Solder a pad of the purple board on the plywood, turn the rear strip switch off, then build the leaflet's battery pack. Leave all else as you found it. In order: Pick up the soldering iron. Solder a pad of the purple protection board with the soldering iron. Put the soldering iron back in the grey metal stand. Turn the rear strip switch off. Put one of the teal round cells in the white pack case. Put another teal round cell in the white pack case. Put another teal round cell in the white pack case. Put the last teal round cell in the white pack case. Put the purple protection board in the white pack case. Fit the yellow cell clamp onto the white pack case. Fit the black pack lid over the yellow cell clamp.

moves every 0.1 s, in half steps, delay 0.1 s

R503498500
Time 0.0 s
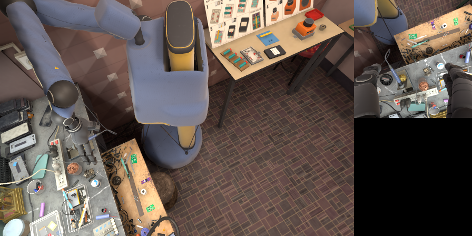C562 R393720338500600501502501400152t500408677i515590678m485590678e348612436

B498502500
B493506500
B486512500
B478518499
B471524499
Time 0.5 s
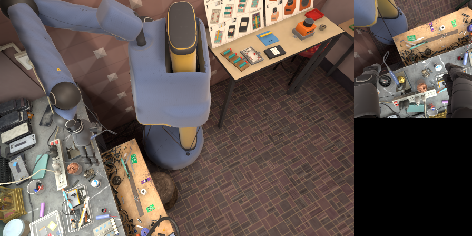C562 R397720335500600500502500400152t500408677i515590678m485590678e350612433

B465529499
B459534500
B454538499
B449541499
B447543499
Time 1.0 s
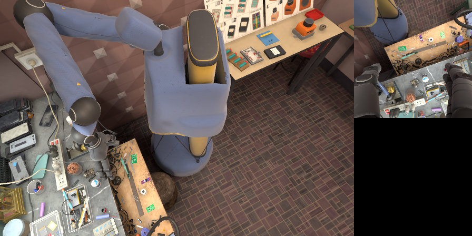C562 R417720319500600500502500400152t500408677i515590678m485590678e370612418

B445546499
B444547499
B443547499
B444545499
R501498502 B447544499
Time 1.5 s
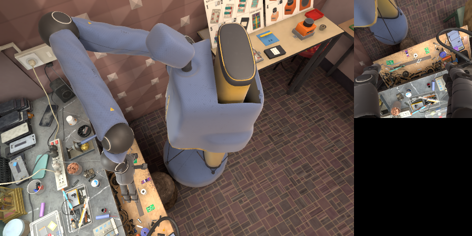C562 R446720296500600501501501400152t500408677i515590678m485590678e399612396

B451541499
B454538499
B460533500
B465529500
B472523500
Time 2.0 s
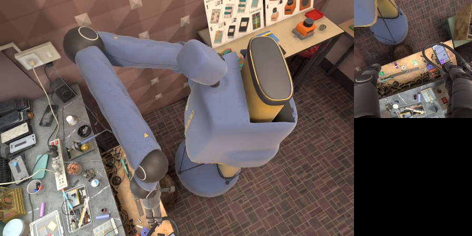C562 R468720278500600501501501400152t500408677i515590678m485590678e424613376

B479517499
B486511499
B493506500
hold
hold
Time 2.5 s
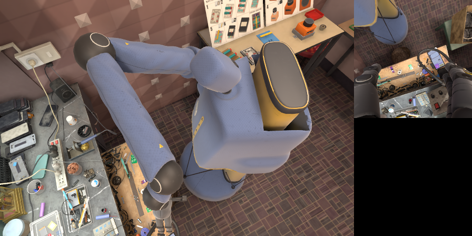C562 R478720270500600501501501400152t500408677i515590678m485590678e434613369

hold
hold
hold
hold
hold
R486502515500498500500t500507500i500493500m500493500e503484522
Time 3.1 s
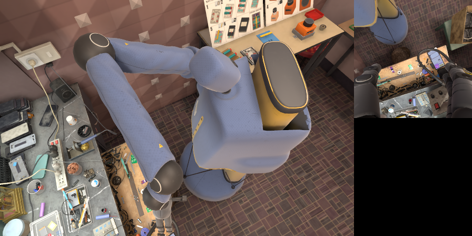C562 R478720270500600501501501400152t500408677i515590678m485590678e434612368

R467506530500496500500t500512500i500488500m500488500e504468544
R444508549500494500500t500511500i500489500m500489500e489476564
R429512562500492500500t500509499i500490499m500490499e470496575
R419516569500492500500t500507499i500489499m500489499e461506584
R419514569500492500500t500506500i500489500m500489500e464508584
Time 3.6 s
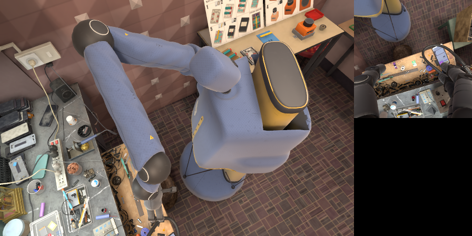C562 R467722279500600501505501400133t500421677i515577678m485577678e432608380

R422514569500492500500t500506500i500488500m500488500e469508581
R422514569501490502500t500507500i500487500m500487500e473508580
R421514568501490502500t500508500i500488500m500488500e476508578
R419516569501492502500t500508500i500488500m500488500e478510577
R418516567501492502500t500508500i500488500m500488500e481508574
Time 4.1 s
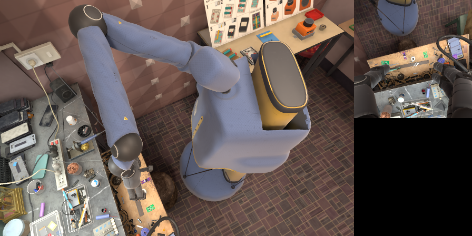C562 R446727297500600500514500401104t500432677i515558678m485558678e424610401

R419516566501492502500t500509500i500488500m500488500e484510572
R419516566501492502500t500510500i500488500m500488500e487510572
R421514568501492502500t500510500i500488500m500488500e489512571
R418514567501490502500t500510500i500488500m500488500e491510567
R419516566501490502500t500511500i500488500m500488500e492512565
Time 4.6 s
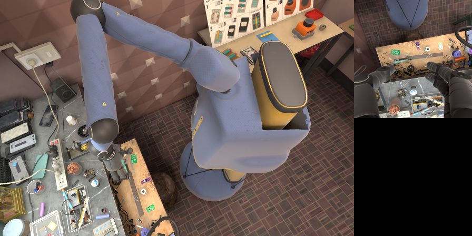C562 R424731315500600500521500402074t500445677i515541678m485541678e419613420

R421516565501492502500t500512500i500490500m500490500e494512561
R421514565501492502500t500512500i500495500m500495500e495514559
R419514566501492502500t500512500i500496500m500496500e497512556
R419514566501492502500t500512500i500498500m500498500e498512553
R419514566501492502500t500503499i500496499m500496499e498514550
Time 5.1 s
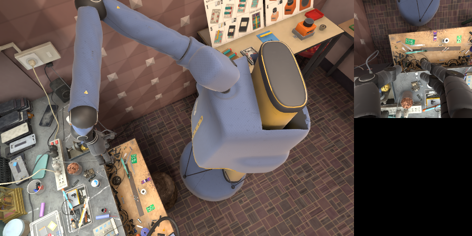C562 R402736333501600500529500404044t500462677i515529678m485529678e418616437

R419516566501490502500t500511496i500490497m500490497e497516548
R419516566501490502500t500503499i500498499m500498499e498514543
R421514565501492502500t500512498i500494499m500494499e499514537
R421514568501492502500t500498502i500506502m500506502e498514536
R424514563500492503500t500498502e496518532
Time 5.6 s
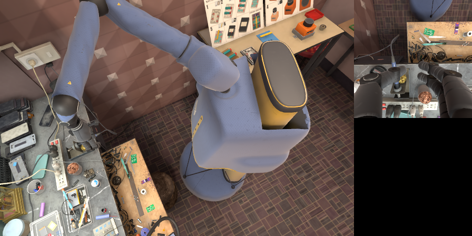C562 R380740350501600500537499407027t500473675i515523676m485523676e418620449

R440510550500494503500e491526529
R459508536501496502500e489526520
R480502517e493516507
hold
hold
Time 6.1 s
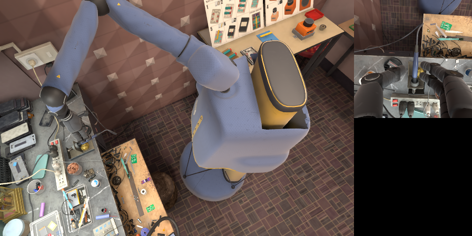C562 R366743362501600499541499409034t500471677i515527678m485527678e416624455

R503496498501500502500
hold
hold
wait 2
R504494495
hold
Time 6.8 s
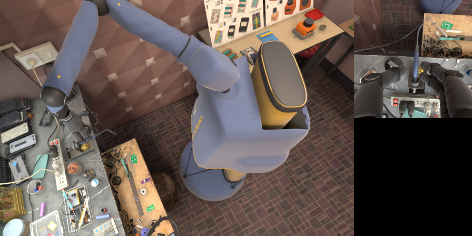C562 R366743362500600500541500409034t500471677i515528678m485528678e416624455

hold
hold
R496512491502500496500
R489526481505500489500
R485540471507498483500
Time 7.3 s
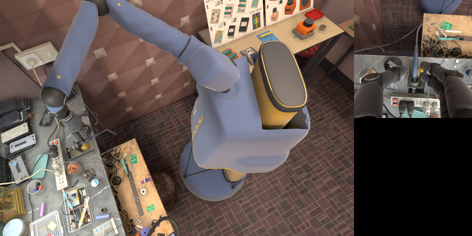C562 R367743362500600500541500409034t500471677i515528678m485528678e416624453

R484546470509498481500
R491542480508500487500
R499534491504500495500
R504528499
R507526500500500500500
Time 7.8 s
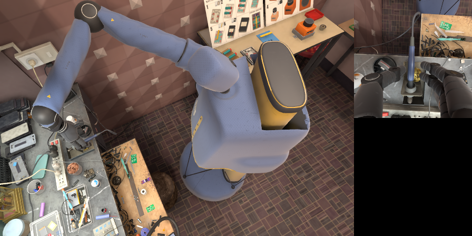C562 R363754356513599506542500409034t500471677i515528678m485528678e409632439

R503516498
hold
hold
Rt500505500i500496500m500496500
Ri500495500m500495500
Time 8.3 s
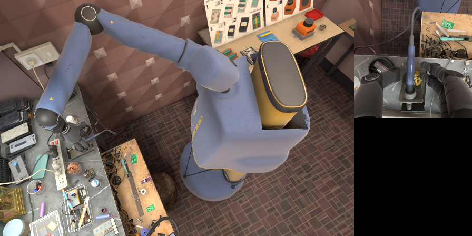C562 R364758356514599506542500409034t500471677i515528678m485528678e408634439

Rt500505500i500495500m500495500
Rt500505500i500495500m500495500
Rt500501500i500495500m500494500
Rt500499500i500495500
Ri500495500m500494500
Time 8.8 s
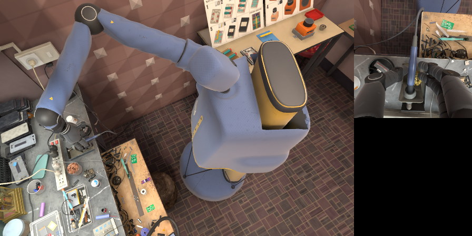C562 R364758356513599506542500409022t500477677i515521678m485523679e408634439

Ri500495500m500493500
Ri500495500
Ri500495500m500493499
Ri500495500m500492499
Ri500495500m500492499
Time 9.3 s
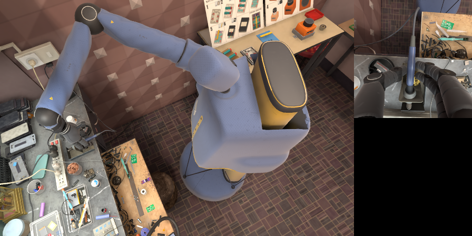C562 R364758356513599506542500409017t500475677i515514678m485517679e408634439

Ri500495500m500493499
Rt500502500i500499500m500498499
Rt500510497i500494497m500493497
Rt500519493i500488494m500488494
Rt500520491i500486493m500485493
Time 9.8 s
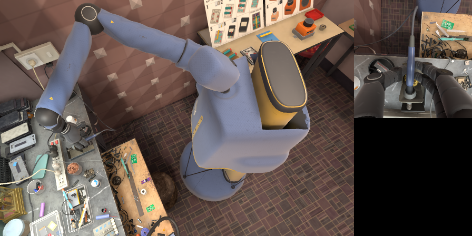C562 R364758356514599506542500409011t500476677i515510678m485511678e408634439

Rt500514494i500489495m500489495
Rt500514495i500488495m500488495
Rt500504499i500497499m500494498
Rt500500501i500500501m500499501
Rt500501501i500499501
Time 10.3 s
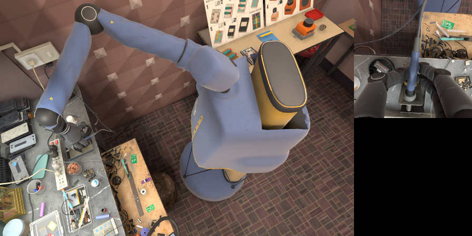C562 R364759356514599506542500409000t500489672i515501674m485503675e408634439

Rt500502500i500498500m500498500
Rt500503499i500497499m500496499
Rt500504499i500496499
Rm500495499
hold
Rt500504499i500496499m500495498
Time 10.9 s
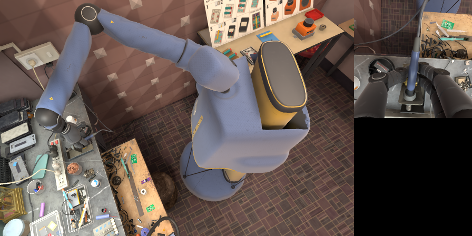C562 R364758356514599506542500409000t500488674i515501676m485503677e408634439

Ri500497499m500496498
Rt500502499i500499499m500499499
Rt500499500i500501500m500501500
Rt500498500i500502500m500502500
Rt500496500i500504500m500503500
Rt500496500i500505500m500504500
Rt500486501i500518501m500518500
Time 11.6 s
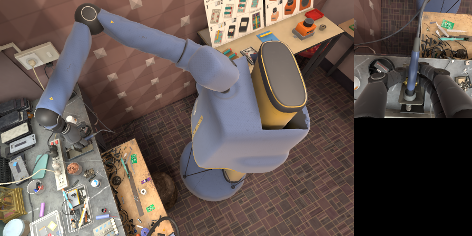C562 R364758356514599506542500409000t500486674i515502676m485505677e408634439

Rt500481502i500520502m500522500
Ri500517502m500523500
Rt500493501i500510501m500509501
Rt500501500m500501500
R500496500500498500500t500505500m500497500e501496494
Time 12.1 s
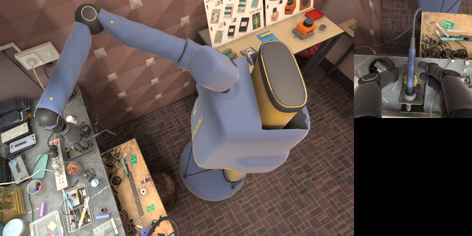C562 R364758356513599506542500409037t500467676i515523678m485529678e408634439

R501492502500496500500t500506500
R500488503
R500488503
hold
R502496499
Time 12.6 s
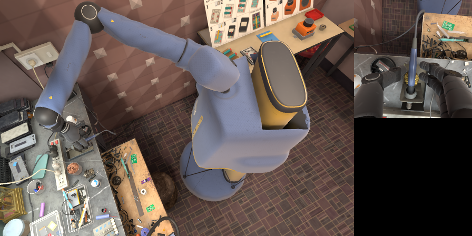C562 R363757357513599506543500410030t500473676i515525678m485526678e409632439

hold
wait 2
R499496498503502498500
R496494498504504495500t500504500i500496500m500497500
R497496495i500495500m500496500
Rt500505500i500495500
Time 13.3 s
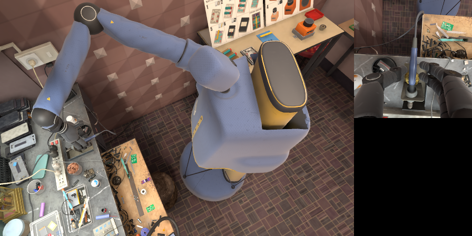C562 R363756357516598507542500409027t500475676i515524678m485525678e408632437

Rt500505500i500495500m500496500
Rt500504500i500495500m500496500
Rt500504500i500495500
Rt500499500i500495500m500496500
Ri500500499m500496501
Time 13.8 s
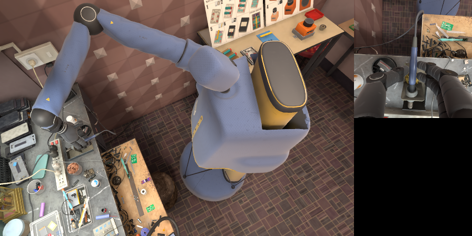C562 R363756357516598507542500409016t500480677i515518679m485520678e408633437

hold
Rt500501500m500496501
Rt500504499i500497500m500497499
Rt500513495i500490497m500491496
Rt500520491i500484494m500484492
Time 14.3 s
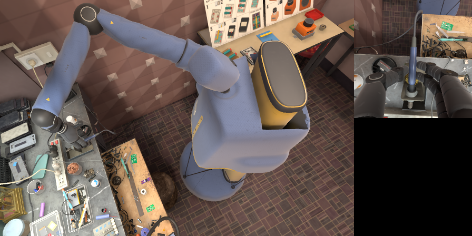C562 R363756357516598507542500409015t500479677i515517678m485517679e408633437

Rt500522490i500483493m500482492
R502496499
hold
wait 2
R519494506
R536490514
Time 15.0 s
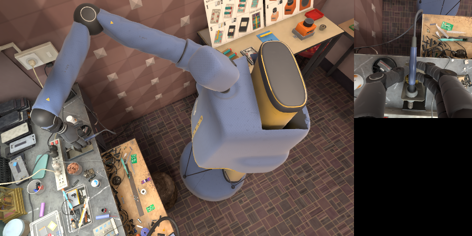C562 R363756357516598508542500409012t500481676i515515677m485516678e408633437

R548486520
R552486522
R556486524
R557484521e514488537
R559484515502494499500e516484526
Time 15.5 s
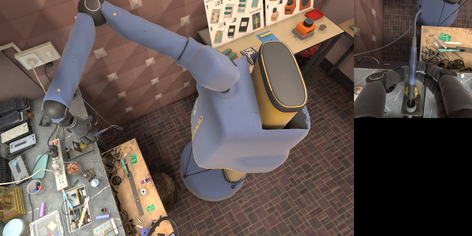C562 R375754363515599507542500409012t500481676i515515677m485516678e411630447

R565484506502486499500e514482512
R568488486504472499500e509476481
R570488468507456500500
R573490454509448499500
R573490451509446499500
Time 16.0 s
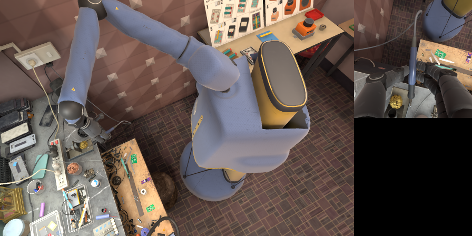C562 R392751361512598514563504422012t500481676i515515677m485516678e415623446

R568494455509446499500e511468422
R568504457509446499500e510472417
R571522455509448496500e505486406
R574538453513448494500
R575554450513448491500
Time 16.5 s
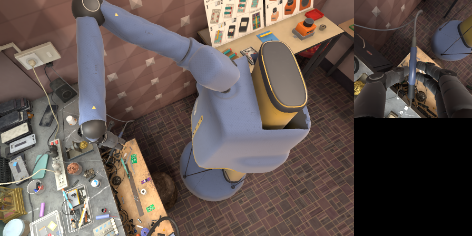C562 R408752351505597525590507456012t500481676i515515677m485516678e418615425

R572562452513448491500
R571564455513450491500
R569562459511452492500
R556552465510460493500e509524401
R540536474507472495500
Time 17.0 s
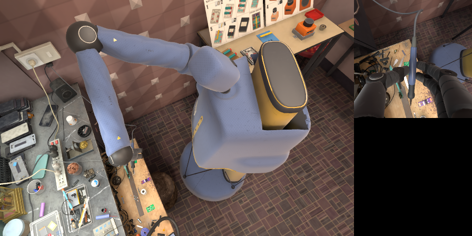C562 R428770339496592538600502506012t500481676i515515677m485516678e418621394

R520516486503486498500
hold
R500498500
hold
hold
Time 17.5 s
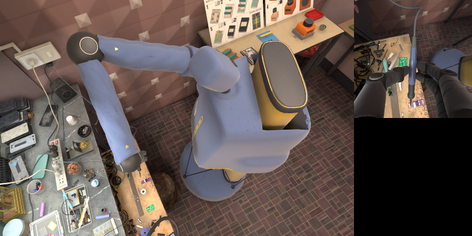C562 R431773337494591540599500515012t500481676i515515677m485516678e419623384

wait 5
R502500499
R502504496
R503508493
R501508492
R501508494
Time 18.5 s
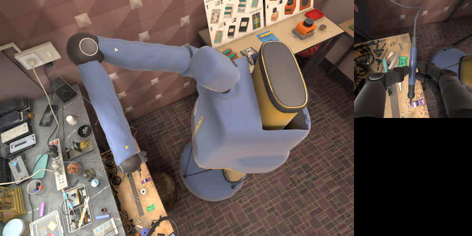C562 R431774336494591540599500515012t500481676i515515677m485516678e419624383

R501508494
R501508494
R503508493
R504508495i500483493m500482492
R502506496
